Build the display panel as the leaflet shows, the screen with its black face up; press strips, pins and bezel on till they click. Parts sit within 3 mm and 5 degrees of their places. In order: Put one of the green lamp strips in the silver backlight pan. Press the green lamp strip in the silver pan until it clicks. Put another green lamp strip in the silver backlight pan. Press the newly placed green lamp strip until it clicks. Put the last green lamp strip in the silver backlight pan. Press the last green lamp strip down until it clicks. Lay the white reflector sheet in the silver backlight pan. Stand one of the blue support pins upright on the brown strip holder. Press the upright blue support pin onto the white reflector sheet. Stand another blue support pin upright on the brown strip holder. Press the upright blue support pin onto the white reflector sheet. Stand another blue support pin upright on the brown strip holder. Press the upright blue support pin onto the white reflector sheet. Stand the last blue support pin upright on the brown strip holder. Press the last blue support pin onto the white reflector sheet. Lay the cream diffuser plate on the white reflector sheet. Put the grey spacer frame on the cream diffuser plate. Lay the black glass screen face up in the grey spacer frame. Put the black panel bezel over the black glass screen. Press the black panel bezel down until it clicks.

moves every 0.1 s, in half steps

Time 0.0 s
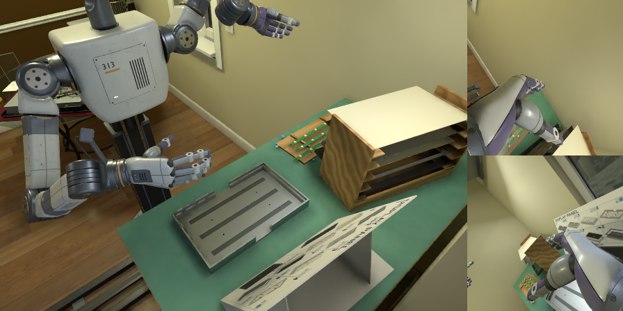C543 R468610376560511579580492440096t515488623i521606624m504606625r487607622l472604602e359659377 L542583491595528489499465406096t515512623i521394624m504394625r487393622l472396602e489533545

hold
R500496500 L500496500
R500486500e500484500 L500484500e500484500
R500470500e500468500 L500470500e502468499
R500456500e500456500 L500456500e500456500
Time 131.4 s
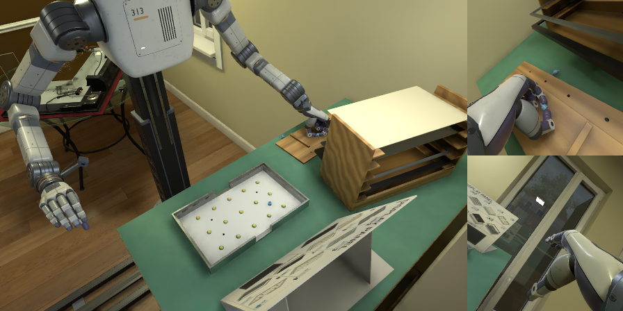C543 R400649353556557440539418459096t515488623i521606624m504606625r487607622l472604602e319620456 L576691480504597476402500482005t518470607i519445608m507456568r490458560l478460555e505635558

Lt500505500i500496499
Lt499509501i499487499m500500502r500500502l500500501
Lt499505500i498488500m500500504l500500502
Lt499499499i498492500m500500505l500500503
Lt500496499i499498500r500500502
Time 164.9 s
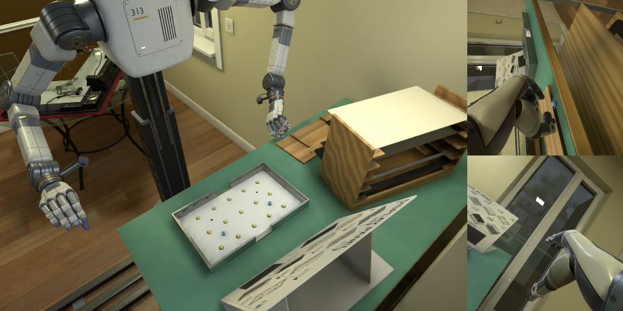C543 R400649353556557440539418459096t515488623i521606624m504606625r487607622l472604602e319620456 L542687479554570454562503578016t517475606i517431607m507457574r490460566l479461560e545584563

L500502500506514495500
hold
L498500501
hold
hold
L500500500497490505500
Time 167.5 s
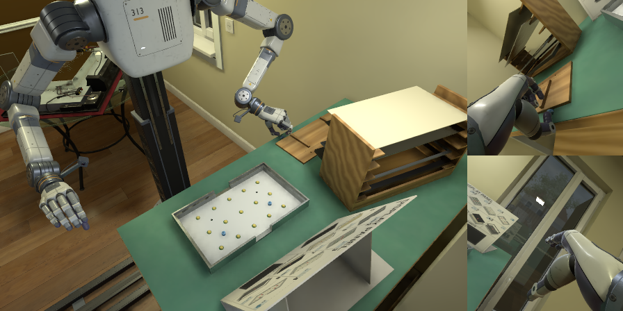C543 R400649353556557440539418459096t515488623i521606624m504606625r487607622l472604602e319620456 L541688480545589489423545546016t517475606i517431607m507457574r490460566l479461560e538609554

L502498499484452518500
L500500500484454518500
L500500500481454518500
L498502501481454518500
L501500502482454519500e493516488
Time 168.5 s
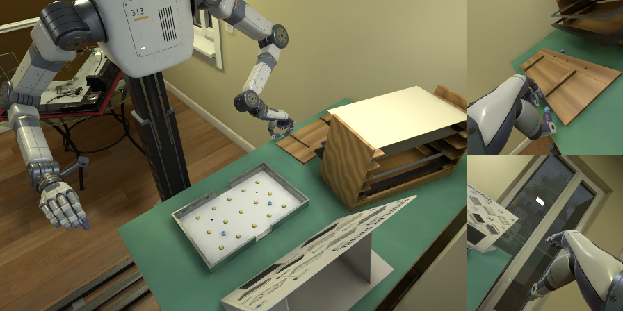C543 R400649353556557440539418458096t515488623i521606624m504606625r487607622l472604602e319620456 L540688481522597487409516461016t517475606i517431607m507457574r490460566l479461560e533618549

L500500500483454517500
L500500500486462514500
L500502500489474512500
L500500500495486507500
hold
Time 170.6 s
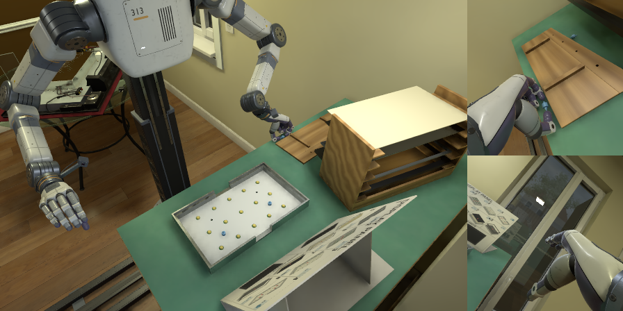C543 R400649353556557440539418458096t515488623i521606624m504606625r487607622l472604602e319620456 L540693481513597480415500447012t518473607i518435608m507457574r490460566l479461560e532618552

Lt500496500i500505500
Li500505500
Lt499501500i500501500
Lt500499499i501502498m500500499r500500499l500500499
Lt500498498i501503498m500500497r500500497l500500497
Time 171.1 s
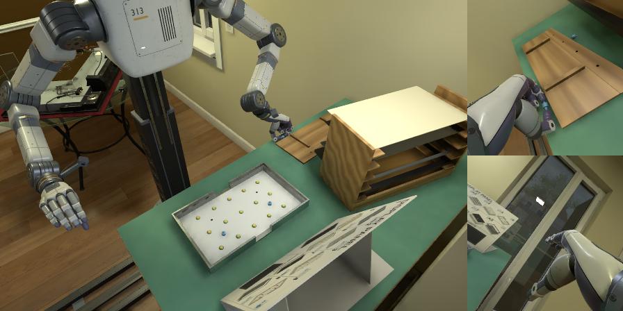C543 R400649353556557440539418459096t515488623i521606624m504606625r487607622l472604602e319620456 L540693482513597480415500447010t518472606i518438608m507457574r490460566l479461560e532618552

Lt500495498i501504498
Lt500496499m500500497r500500497l501500497
Lt500498500m500500497r500500497l501499497
Lt500499500i500503500m500500497
Li500503499r500499498l500499499
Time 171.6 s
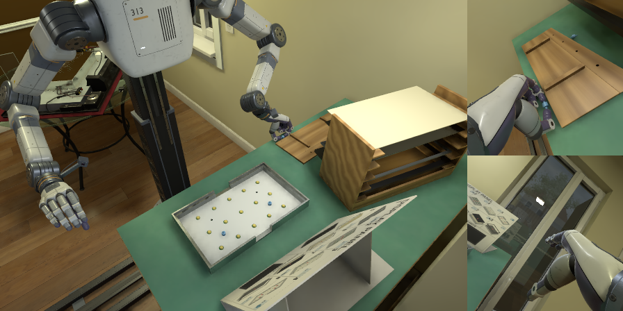C543 R400649353556557440539418459096t515488623i521606624m504606625r487607622l472604602e319620456 L540693482513597480415500447008t518470606i518438608m507457569r490460561l479460555e532618552

Lm500499498l500499499
L502500499t500498498i501504498m500499498r500499499
L502496499m500499498r500499498l500499498
L503486500m500500498
L504470499499502498500t499499500i500502500m500500499r499499499l500500499
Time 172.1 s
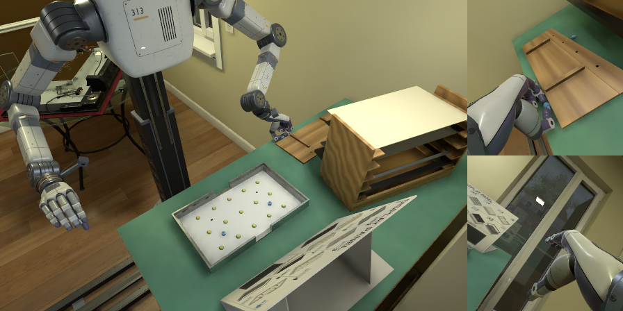C543 R400649353556557440539418458096t515488623i521606624m504606625r487607622l472604602e319620456 L540692482513597480415500447005t518468605i519442606m507456566r490459558l479459553e532618552

L520460499500508500500m500500501r499499501l500501501e522466511
L543458499500516500500r500500501e531450516
L573470498500524500500t500499500i500502500m500500502r500500501
L596486498500532500500r500500501l501500501
L611498498500536500500r500500501
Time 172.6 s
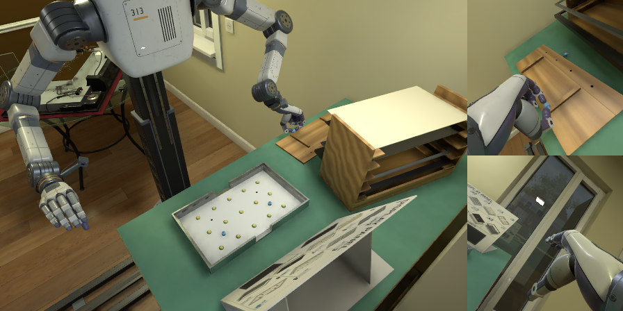C543 R400649353556557440539418459096t515488623i521606624m504606625r487607622l472604602e319620456 L553684481510597478408501461004t518468606i518442608m507456567r490458560l478460554e539606556

L614504498501536502500t500498500i500503499
L601510498500530500500
L573520498500520500500t500498499i501504498
L543526499500510500500t500497499i501505498m500500499r500500499l500500499
L520526499i501506497r500500498
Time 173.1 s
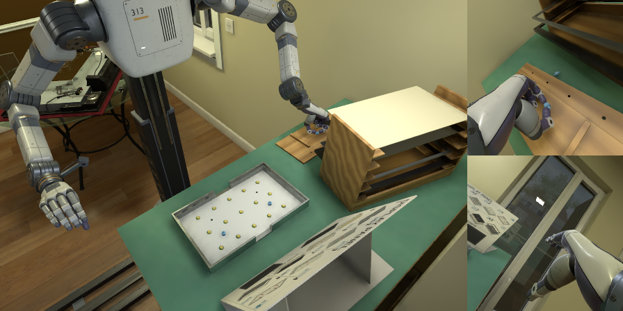C543 R400649353556557440539418459096t515488623i521606624m504606625r487607622l472604602e319620456 L575688480504597478402500482003t518467606i518442608m507456567r490458560l479460554e541599558

L506520501i501505497m500500498
L500514500t500498499i501504498m500500499
Lm500500501r500500501
L500504500l500500501
hold
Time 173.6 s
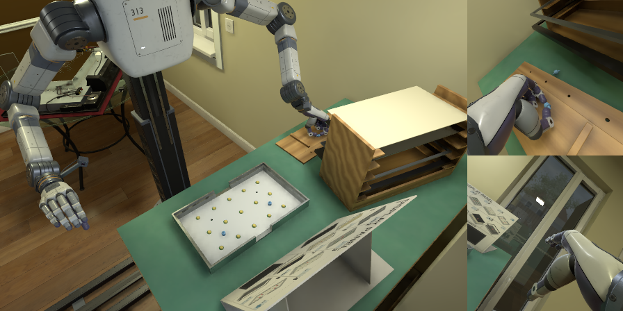C543 R400649353556557440539418459096t515488623i521606624m504606625r487607622l472604602e319620456 L576691480504597477402500482003t518467606i519442608m507456567r490459559l478460554e541601557

hold
L500500500
hold
hold
hold
Lt500499500i500503499
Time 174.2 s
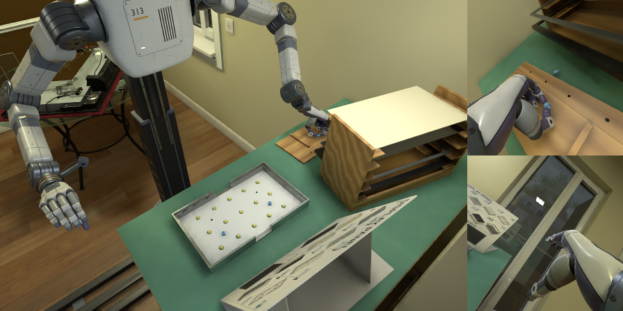C543 R400649353556557440539418459096t515488623i521606624m504606625r487607622l472604602e319620456 L576691480504597477402500482003t518467606i519442608m507456567r490458560l478460554e541601557

Lt500499500i500501500
Lt500502500i500498500
Lt500504500i500496500
Lt500508500i499490499m500500501r500500501l500500501
Lt499506501m500501504r500500502l500500502
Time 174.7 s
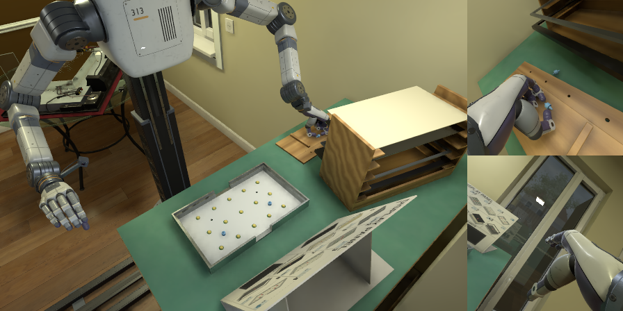C543 R400649353556557440539418459096t515488623i521606624m504606625r487607622l472604602e319620456 L576691480504597477402500482013t518473606i518435608m507456568r490458560l478460555e541601557

Lt499503500i499495499m500501505r500500503
Lm500500505l500500502
Lr500500502
Lr500500502l500500502
Lm499500501
hold
Lm500500501r500501501
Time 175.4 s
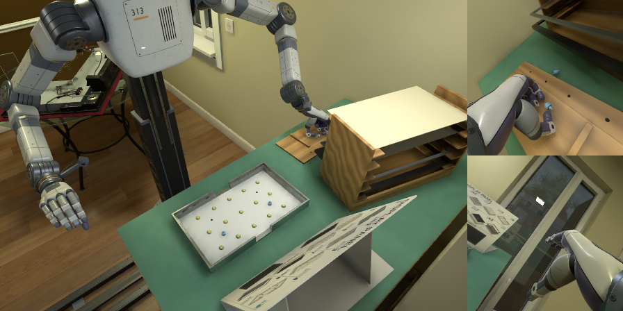C543 R400649353556557440539418459096t515488623i521606624m504606625r487607622l472604602e319620456 L576691480504597477402500482015t517474606i517432607m506456574r490459565l478460558e541601557

Lt500497500i500503500r500501502l501501501
L500498500t500498499i500502499m500500499r500501501
L500494500500502500500t500498500i500502500m500501500l501501501
L500488497510508497500t500499500i500501500m500501500
L500486497524518491500i500501501m500500501
L499488496534526488500i500501500m500499500
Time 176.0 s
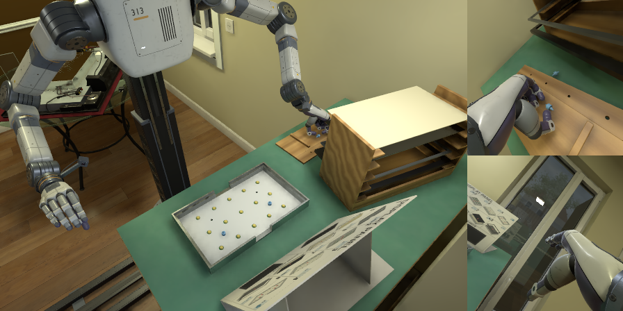C543 R400649353556557440539418459096t515488623i521606624m504606625r487607622l472604602e319620456 L576689480506599484401504488011t517471606i517435607m506457574r490460566l479461560e541601557

L501492494540530486500t500499500
L499496496540530486500
L499498496540530486500
L499498496542530485500
L499498496542530485500
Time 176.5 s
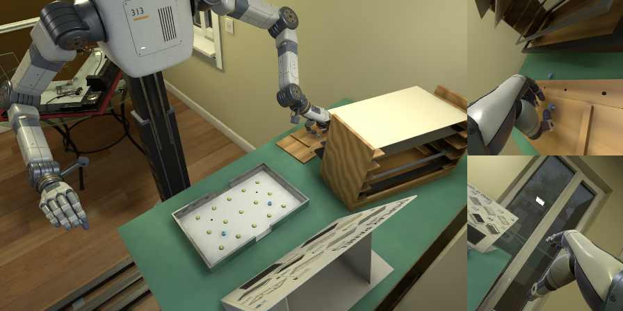C543 R400649353556557440539418459096t515488623i521606624m504606625r487607622l472604602e319620456 L576687480518597516403515518010t517471606i518435607m506456574r490460566l479461560e542604551

L499498496540530486500
L499500496540530486500
L499500496542530485500
L497502497540530486500e506506472
L499500496540530486500
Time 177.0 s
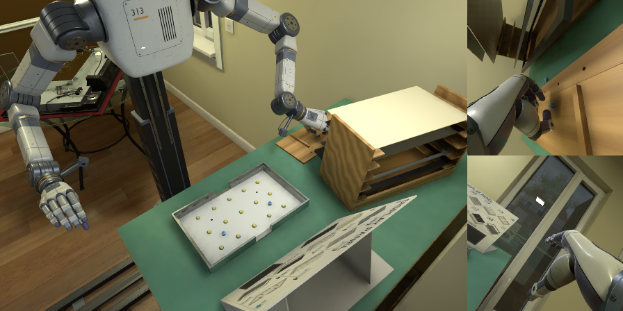C543 R400649353556557440539418458096t515488623i521606624m504606625r487607622l472604602e319620456 L577687480538583541414515549010t517471606i518435607m506456574r490460566l479461560e543607544

L499500496540530486500
L497502497541530487500
L499502498540530486500
L497506497536526487500
L499512498528520490500
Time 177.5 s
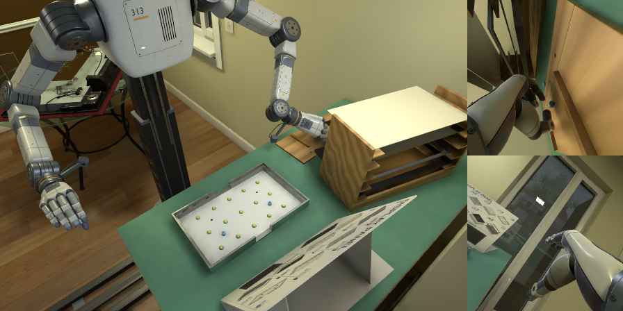C543 R400649353556557440539418458096t515488623i521606624m504606625r487607622l472604602e319620456 L577686480560560554431504573010t517471606i518435607m506456574r490460566l479461560e543609539

L499514498516512495500
L500516500
L500514500
L500510500
hold
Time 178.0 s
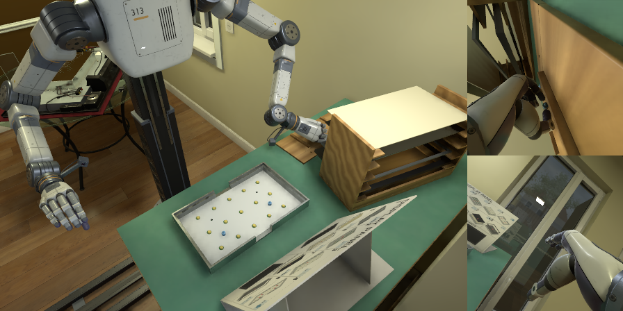C543 R400649353556557440539418459096t515488623i521606624m504606625r487607622l472604602e319620456 L577689480564554555435500576010t517471606i518435607m506456574r490460566l479461560e542611537

hold
Lt500497500i500503500
Lt501496500i501505500
hold
Lt501497500i501505500
Li500505500
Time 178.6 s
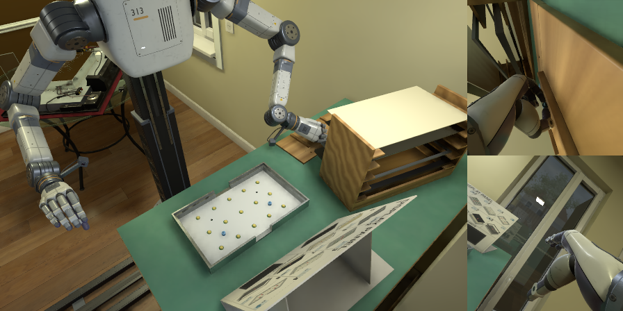C543 R400649353556557440539418459096t515488623i521606624m504606625r487607622l472604602e319620456 L577689480564554554435500576004t517467606i518440608m506456574r490460566l479461560e542611537

Lt500498500i500505500
Lt500502500i500501500
Lt501499499i501502499m500500499r500500499l500500499
Lt501498498i501503498m500500497r500500497l500500497
Ll501500497
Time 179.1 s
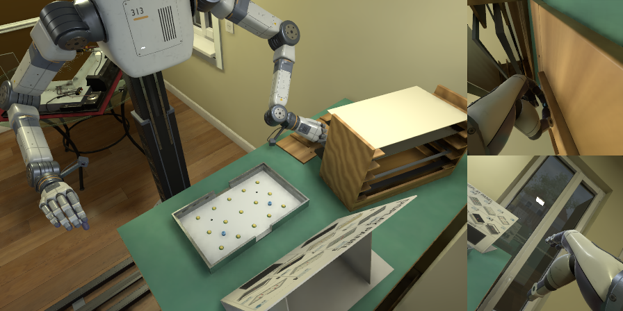C543 R400649353556557440539418459096t515488623i521606624m504606625r487607622l472604602e319620456 L577689480564554554435500576002t518466606i519442608m506456573r490460565l479461558e542611537

Lt500496499i500504498m500500497r500500497
Lt500497499m500500497r500500497l501499498
Li500503499m500500497l500500498
Lt500498499m500500497r500500497l500500498
Lm500500497r500499498l500499498
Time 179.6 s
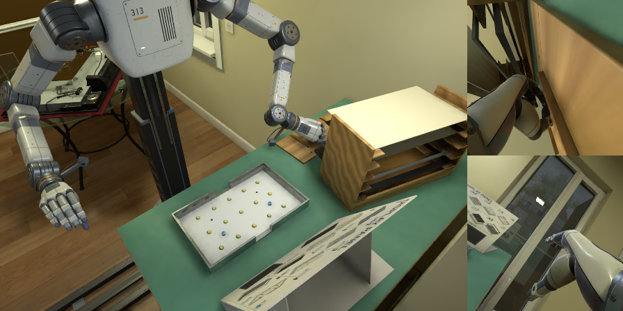C543 R400649353556557440539418459096t515488623i521606624m504606625r487607622l472604602e319620456 L577689480564554554435500576001t517465606i518443608m506456568r490460560l479461555e542611537

L500496500t501497499i501504498
L500490500498500501500m500500498r499499499l500499499
L499478496493498503500t500498500i500503499r499499499
L497470490482494509500m500500501
L495468484471488518500r500500501l500500501
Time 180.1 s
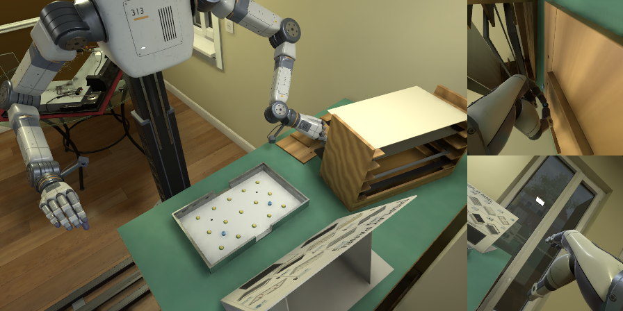C543 R400649353556557440539418459096t515488623i521606624m504606625r487607622l472604602e319620456 L577686479561559552434502575002t517466606i518443608m507456565r490459559l479459553e543609539

L491474479464484522500m500500502
L490482478460484524500
L490492478458484524500e506478521
L491496479458484524500
L492498481459484525500
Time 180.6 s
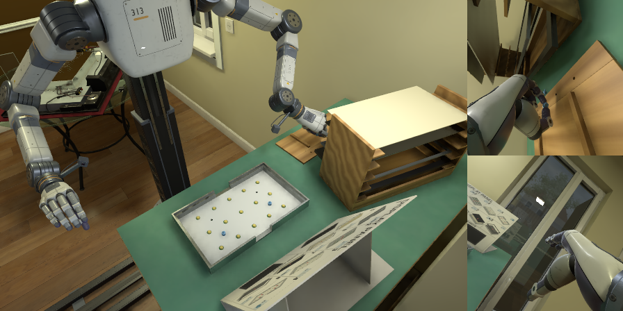C543 R400649353556557440539418459096t515488623i521606624m504606625r487607622l472604602e319620456 L573683473540585534423511563002t517466606i518443608m507456567r490459560l478459554e545604545

L491498479459484525500
L491500482459484525500
L489500480458484524500
L489500480458484524500
L491500479458484524500
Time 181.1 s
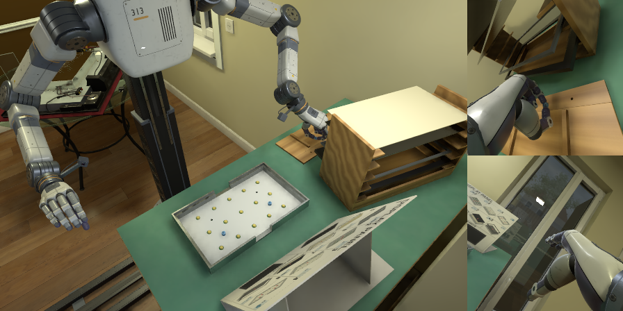C543 R400649353556557440539418459096t515488623i521606624m504606625r487607622l472604602e319620456 L570683466517599503412513546002t517466606i518443608m507456567r490459560l478459554e544601551

L491502482459484525500
L491504482459484525500
L489506480458484524500
L489512480458484524500e492504512
L488518482460484524500
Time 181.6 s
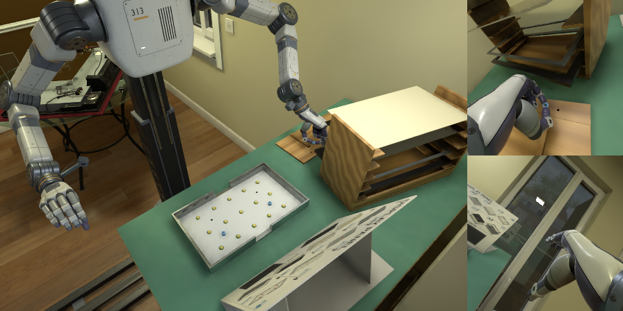C543 R400649353556557440539418459096t515488623i521606624m504606625r487607622l472604602e319620456 L566685460497595468405507529002t517466606i518443608m507456567r490459560l478459554e542601555

L489522483467488519500
L492522486476490514500
L495518491486494508500
L499510496491496505500
L499506498
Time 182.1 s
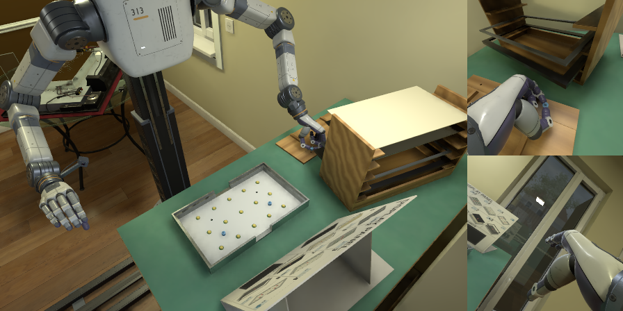C543 R400649353556557440539418459096t515488623i521606624m504606625r487607622l472604602e319620456 L564689456489586450402500521002t517466606i518443608m507456567r490459560l478459554e539605556

hold
hold
hold
L502502499
L502504499
L502506499
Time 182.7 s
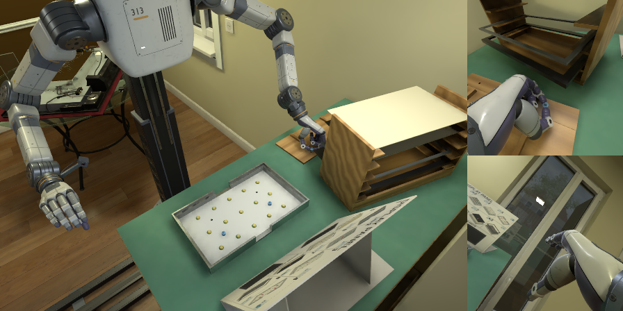C543 R400649353556557440539418459096t515488623i521606624m504606625r487607622l472604602e319620456 L564690456489586450402500521002t517466606i518443608m507456567r490459560l478459554e539606556

L500506500
L500506500
L500506500
hold
hold
hold
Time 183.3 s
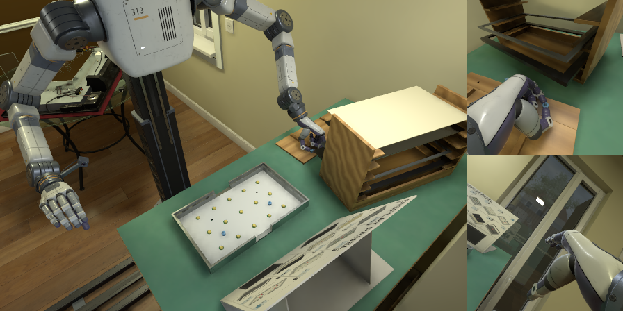C543 R400649353556557440539418458096t515488623i521606624m504606625r487607622l472604602e319620456 L565691456490586450402500521002t517466606i518443608m507456567r490459560l478459554e538607556

Lt500499499i500501499
Lt500499500i500501500
Lt500502500i500498500
Lt500505501i499496500
Lt500507500i499492499m500500502r500500502l500500501
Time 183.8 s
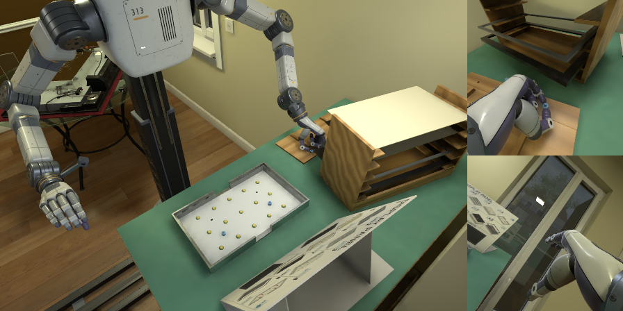C543 R400649353556557440539418459096t515488623i521606624m504606625r487607622l472604602e319620456 L565691456489586450402500521007t517469607i518440608m507456567r490459560l478459554e538607556

Lt500504500l500500502
Lt500501500m500500505r500500503
Lt500499500m500500505l500500502
L499500498507500499500r500500502
L499498498517500496500i500501500r500500502l500500502
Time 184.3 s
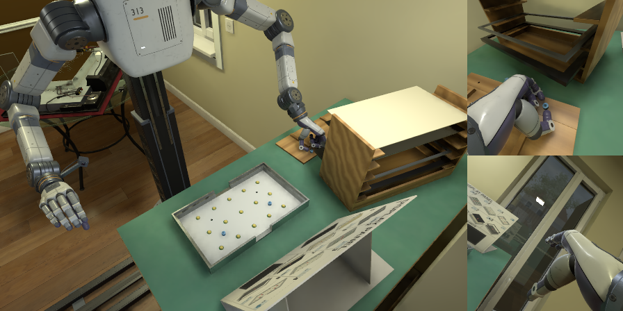C543 R400649353556557440539418459096t515488623i521606624m504606625r487607622l472604602e319620456 L564691456490587452402500520012t517472607i517434607m507456573r490459563l478459557e539607555

L500496497531500493500m500500501r500500502
L497498497539500491500
L496498495544500491500r500501501l501501501
L497498497545500492500r500501501
L499498496542500492500
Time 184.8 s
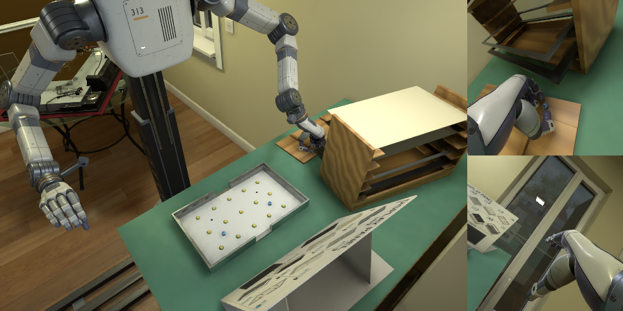C543 R400649353556557440539418458096t515488623i521606624m504606625r487607622l472604602e319620456 L564691457497599485402500520011t517471607i518435607m507456574r490460566l479460559e542608546

L499500498538500493500l500501501
L499502498526500494500
hold
L500500500
L501500502501500502500
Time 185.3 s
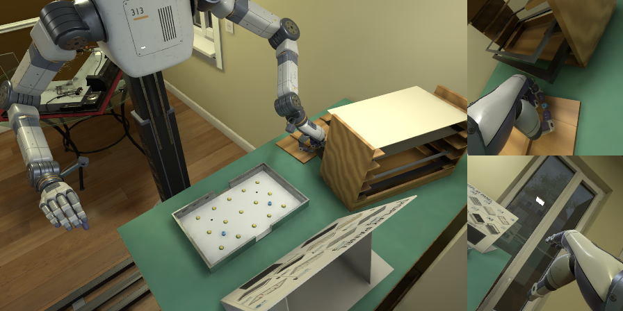C543 R400649353556557440539418458096t515488623i521606624m504606625r487607622l472604602e319620456 L564691457500600500402500521011t517471607i518435607m507456574r490460566l478461560e542610539

hold
L500500500500500500500
hold
hold
L500498500
L503498500e506494498
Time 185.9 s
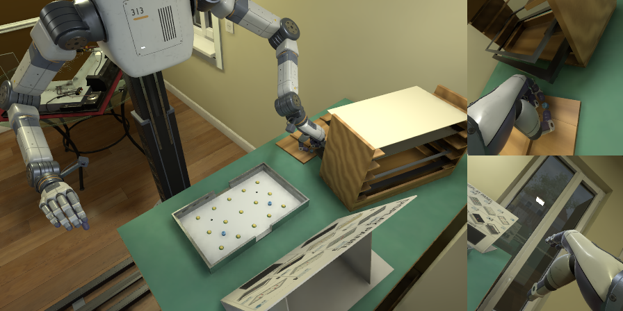C543 R400649353556557440539418459096t515488623i521606624m504606625r487607622l472604602e319620456 L564691457500600500402500521011t517471607i518435607m507456574r490460566l478461560e542610539

hold
hold
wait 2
Lt500495500i500505501
hold
Li501505500
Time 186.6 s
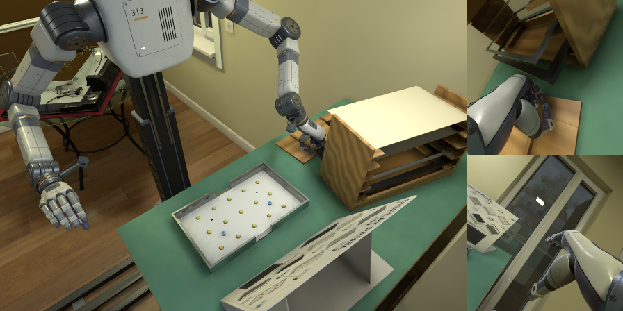C543 R400649353556557440539418459096t515488623i521606624m504606625r487607622l472604602e319620456 L565691457500600500402500521006t517468607i518438608m507456574r490460566l478461560e543609539

Li501506500
Lt501499500i501506500
Lt500502500i500505500
Lt500500499i500501499
Lt500497497i500502497m500500497r500500497l501499498
